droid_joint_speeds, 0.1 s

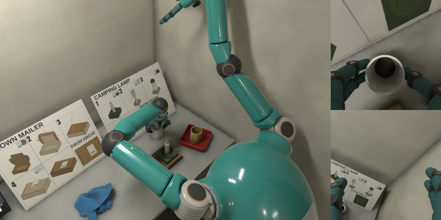R joints 158 16 43 37 -32 -106 55, 635 -134 1421, 79 15 -60, 41 -85 33, 126, tips 0 -75 146, 12 74 147, -12 74 147. L joints 124 48 -87 100 -95 69 -35, 560 5 863, 29 -14 -95, -45 -89 0, 50, tips 0 33 145, 12 -33 146, -12 -34 146. Torso joints 367. Camera -176 568 1864, 56 -47 -69, -64 -77 0

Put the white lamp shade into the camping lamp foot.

[0.00, -0.01, 0.00, 0.03, 0.00, -0.02, -0.01, 0.00, 0.000, 0.000, 0.000, 0.000, 0.000, 0.000, 0.000, 0.000, 0.000, 0.18, 0.08, 0.13, 0.01, 0.22, 0.19, -0.08, 0.72, 0.000, 0.000, 0.000, 0.000, 0.000, 0.000, 0.000, 0.000, 0.000, 0.000]
